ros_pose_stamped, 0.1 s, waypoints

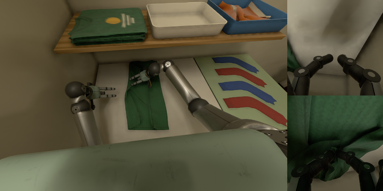R 654 -45 781, 40 34 -85, -36 91 19, 1, tips 0 -10 144, 23 88 140, 0 8 146, -23 88 140. L 500 244 852, 46 -4 -89, 1 100 -4, 7, tips 0 13 145, 23 -101 130, 0 -11 146, -23 -99 132. Base. Head -6 59. Camera 122 -8 1412, 51 -6 -86, -11 -99 0
right_pose: {position: {x: 0.6536, y: -0.0448, z: 0.7812}, orientation: {x: -0.157, y: 0.949, z: 0.141, w: 0.236}}
right_gripper: {position: 0.0006}
right_thumb: {thumb_x: 0.0000, thumb_y: -0.0099, thumb_z: 0.1443}
right_index: {index_x: 0.0230, index_y: 0.0883, index_z: 0.1395}
right_middle: {middle_x: 0.0000, middle_y: 0.0085, middle_z: 0.1464}
right_ring: {ring_x: -0.0230, ring_y: 0.0884, ring_z: 0.1395}
left_pose: {position: {x: 0.5003, y: 0.2441, z: 0.8517}, orientation: {x: 0.000, y: 0.971, z: -0.022, w: 0.238}}
left_gripper: {position: 0.0067}
left_thumb: {thumb_x: 0.0000, thumb_y: 0.0134, thumb_z: 0.1451}
left_index: {index_x: 0.0230, index_y: -0.1014, index_z: 0.1303}
left_middle: {middle_x: 0.0000, middle_y: -0.0110, middle_z: 0.1464}
left_ring: {ring_x: -0.0230, ring_y: -0.0989, ring_z: 0.1325}
base: {forward: 0.0000, left: 0.0000, turn_left: 0.000}
head: {pan: -0.110, tilt: 1.026}

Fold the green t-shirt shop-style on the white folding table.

right_pose: {position: {x: 0.6536, y: -0.0449, z: 0.7812}, orientation: {x: -0.159, y: 0.948, z: 0.140, w: 0.239}}
right_gripper: {position: 0.0291}
right_thumb: {thumb_x: 0.0000, thumb_y: -0.0258, thumb_z: 0.1449}
right_index: {index_x: 0.0230, index_y: 0.0995, index_z: 0.1317}
right_middle: {middle_x: 0.0000, middle_y: 0.0237, middle_z: 0.1463}
right_ring: {ring_x: -0.0230, ring_y: 0.0995, ring_z: 0.1317}
left_pose: {position: {x: 0.5004, y: 0.2446, z: 0.8523}, orientation: {x: -0.003, y: 0.971, z: -0.023, w: 0.237}}
left_gripper: {position: 0.0069}
left_thumb: {thumb_x: 0.0000, thumb_y: 0.0129, thumb_z: 0.1449}
left_index: {index_x: 0.0230, index_y: -0.1029, index_z: 0.1289}
left_middle: {middle_x: 0.0000, middle_y: -0.0112, middle_z: 0.1464}
left_ring: {ring_x: -0.0230, ring_y: -0.1021, ring_z: 0.1292}
base: {forward: -0.0005, left: -0.0001, turn_left: 0.000}
